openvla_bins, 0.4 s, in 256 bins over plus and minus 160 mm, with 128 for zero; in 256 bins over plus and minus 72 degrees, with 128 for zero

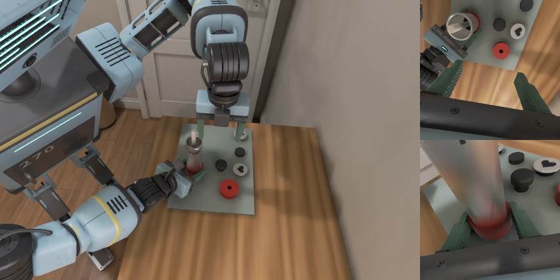R -51 87 835, 54 -26 80, 79 50 -36, 58. L 24 -13 645, -4 64 77, 100 7 -1, 80. Base. Camera 733, 4 -63 -77

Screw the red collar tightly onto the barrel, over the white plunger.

128 128 128 128 128 128 104 154 173 151 128 114 110 186 128 128 128
